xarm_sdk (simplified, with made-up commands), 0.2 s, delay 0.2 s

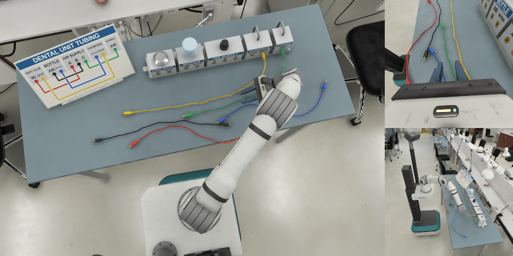R 490 -269 77, -1 78 -62, 100 1 0, 30. Base. Camera 108 18 1367, 21 -3 -98, -16 -99 0
arm.set_servo_cartesian([489.7, -269.2, 77.1, -179.8, -51.5, 90.1])
arm.set_gripper_position(228)
base.move(0.0, 0.0, 0.0)

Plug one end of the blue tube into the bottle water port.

arm.set_servo_cartesian([458.6, -228.2, 71.6, -179.8, -51.5, 107.7])
